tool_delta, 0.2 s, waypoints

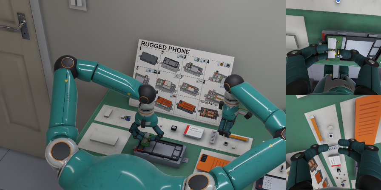R 308 1242 1257, 0 100 0, -51 0 -86, 21, tips 0 -20 130, 12 18 131, -12 18 131. L -12 1275 1249, -1 100 1, 94 2 -33, 28, tips 0 25 129, 12 -20 130, -12 -20 130. Base. Camera 1331, -1 64 77, 100 2 0

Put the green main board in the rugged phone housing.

R500500500500500500501t500500500i500500500m500500500 L493511505499500501486t500498499i500502499m500502499 B500500500
